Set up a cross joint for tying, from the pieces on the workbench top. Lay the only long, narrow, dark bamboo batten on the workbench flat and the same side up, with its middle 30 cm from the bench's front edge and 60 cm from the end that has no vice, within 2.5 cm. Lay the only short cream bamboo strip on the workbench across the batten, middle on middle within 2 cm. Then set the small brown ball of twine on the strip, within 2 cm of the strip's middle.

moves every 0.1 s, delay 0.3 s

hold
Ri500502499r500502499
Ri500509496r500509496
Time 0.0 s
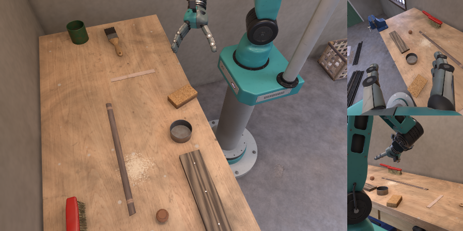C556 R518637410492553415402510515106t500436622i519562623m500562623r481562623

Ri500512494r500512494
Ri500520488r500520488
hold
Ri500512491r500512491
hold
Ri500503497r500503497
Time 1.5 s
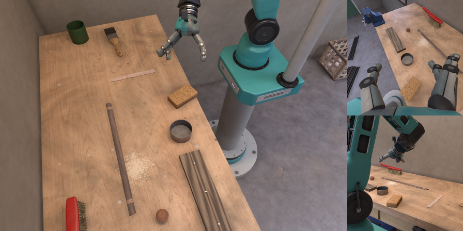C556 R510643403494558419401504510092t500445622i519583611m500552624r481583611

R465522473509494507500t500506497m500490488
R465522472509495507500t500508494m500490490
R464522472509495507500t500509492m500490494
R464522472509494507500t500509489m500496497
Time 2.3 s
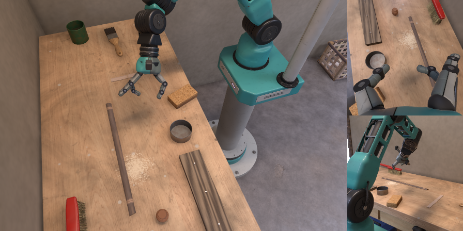C556 R479663378494577436402483490049t500463615i519583611m500527610r481583611

R476515482506497505500t500501503i500502498m500490497r500502498
R482512486505498504500t500503501m500499500
R489507491503498503500t500502500
Ri500502498r500502498
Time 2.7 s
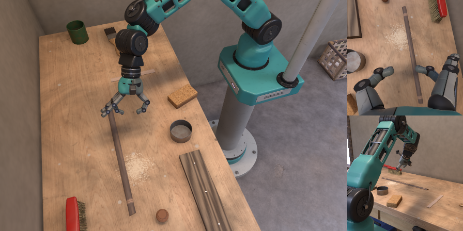C556 R465672367492583445405477479038t500472607i519583611m500525609r481583611

hold
Ri500502498r500502498
R500500500i500502498r500502498
R498505497500500499500i500502498r500502498
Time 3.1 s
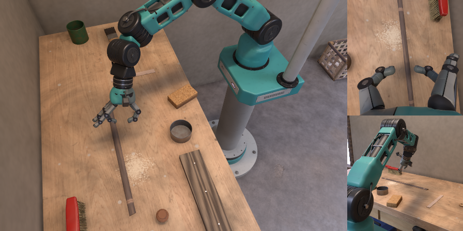C556 R460675363490585449407474475034t500474609i519582612m500522609r481582612

R495514493500499497500i500502498r500502498
R492525488501498494500
R488534485501497493500
R488537483501497493500i500504497r500504497
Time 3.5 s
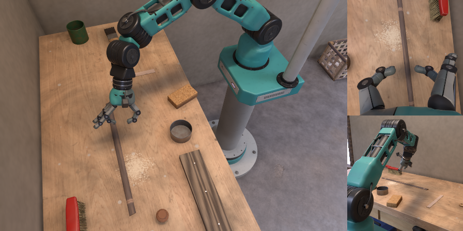C556 R460676363490585449407474475034t500475608i519581613m500524609r481581613

R489536484501497493500
R492532488501498494500
R494528494500499497500i500503497r500503497
R497520496499499499500i500503497r500503497
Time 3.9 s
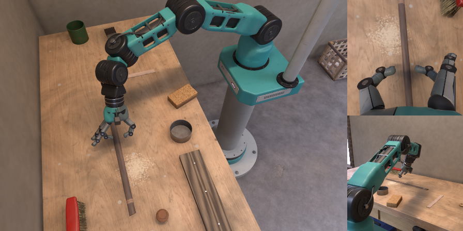C556 R455689357500587450406484472034t500475608i519580614m500524609r481580614

R499514498i500503497r500503497
R499508500i500502498r500502498
R500503500500500500500
hold
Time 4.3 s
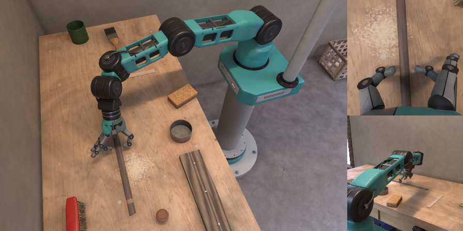C556 R453702353506587451406489469034t500475608i519582612m500524609r481582612

R500499499i500504496r500504496
hold
hold
hold
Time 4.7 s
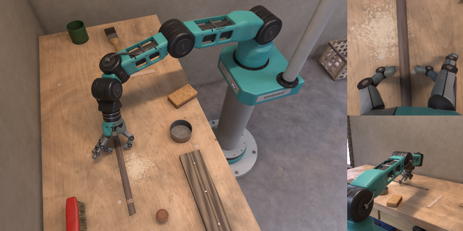C556 R453704353506587451405490469034t500475608i519582613m500524609r481582613

R500501500
R499503500
R499505500
R500505500
R500505500
R500504500
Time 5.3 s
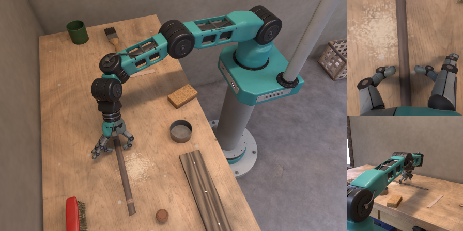C556 R453704353506587451406489469034t500475608i519582612m500524609r481582612

R500505500
R500500500
hold
hold
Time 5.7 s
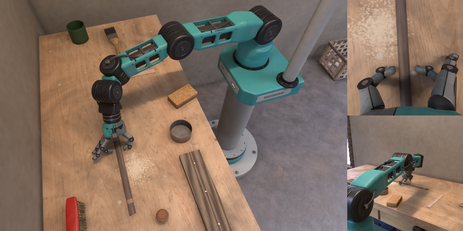C556 R453706353506587451406489469034t500475608i519582612m500524609r481582612

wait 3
R500501500t500502500m500498500
Rt500505500m500495500
hold
Rm500495500
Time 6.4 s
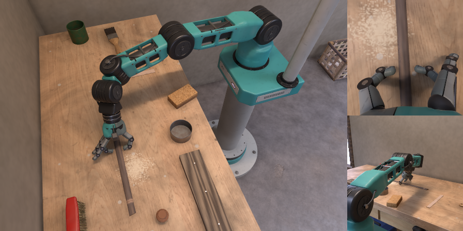C556 R453706353506587451406490469034t500475608i519582612m500524609r481582612

Rt500503500m500495500
Rm500495500
Rt500503500m500495500
Rt500503500m500495500
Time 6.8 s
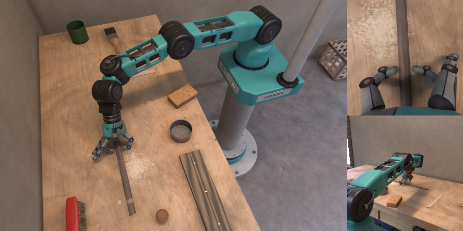C556 R453706353506587451405490469026t500479608i519582612m500519609r481582612

Rt500504500m500495500
Rt500499500m500499500
Rt500501499i500503497m500496498r500503497
Rt500503497i500501500m500494496r500501500
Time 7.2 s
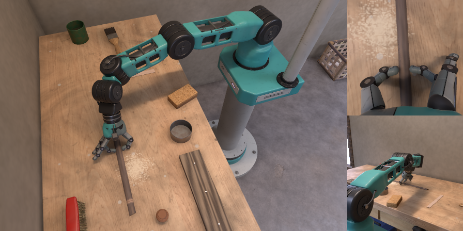C556 R453706353506587451405490469019t500481608i519582612m500514609r481582612

R500501499t500503498i500498502r500498502
Rt500504498i500496503m500493497r500496503
Rt500503499m500495498
hold
R500500501i500498501
